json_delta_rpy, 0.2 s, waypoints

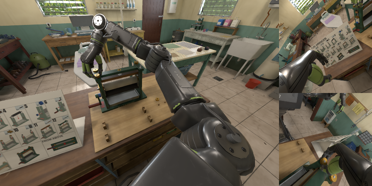R 546 -160 279, 0 1 -100, -20 98 1, 22, tips 15 29 125, 24 66 126, 6 67 126, -10 40 66, -22 39 59. L 354 333 339, 0 -1 -100, -97 26 0, 40, tips 14 -20 124, 24 -74 126, 7 -75 125, -10 -40 66, -22 -40 59. Base. Head -41 42. Camera 88 -52 528, 56 -49 -67, -65 -76 0

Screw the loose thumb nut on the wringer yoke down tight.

{"right": {"position": {"x": -1.1, "y": -1.7, "z": 0.3}, "rotation": {"roll": -0.4, "pitch": 0.0, "yaw": -0.2}, "grip": 0.07, "thumb": {"thumb_x": 1.0, "thumb_y": 9.7, "thumb_z": -3.6}, "index": {"index_x": -1.5, "index_y": -5.9, "index_z": -2.0}, "middle": {"middle_x": 0.0, "middle_y": -4.9, "middle_z": -2.5}, "ring": {"ring_x": 0.0, "ring_y": 0.5, "ring_z": -1.0}, "little": {"little_x": 0.0, "little_y": 0.1, "little_z": -0.2}}, "left": {"position": {"x": -1.4, "y": -1.3, "z": 0.9}, "grip": 0.42, "thumb": {"thumb_x": 0.1, "thumb_y": 0.2, "thumb_z": 0.0}, "index": {"index_x": 0.0, "index_y": 0.3, "index_z": 0.0}, "middle": {"middle_x": 0.0, "middle_y": -0.1, "middle_z": 0.0}, "ring": {"ring_x": 0.0, "ring_y": 0.0, "ring_z": -0.1}, "little": {"little_x": 0.3, "little_y": 0.1, "little_z": -0.6}}}
